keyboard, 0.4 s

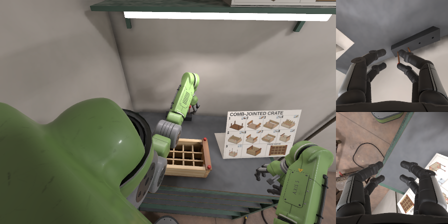R 438 646 192, 0 100 0, -45 0 89, 38, tips 18 -27 147, 18 27 147, -18 26 147, -18 -26 146. L 144 628 635, 13 98 17, -82 1 57, 26, tips 18 21 146, 18 -21 146, -18 -21 146, -18 21 146. Base. Head 50 46. Camera 811, 0 72 70, 100 0 0

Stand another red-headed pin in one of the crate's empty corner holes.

L> a25 f2 w70 i1 l1
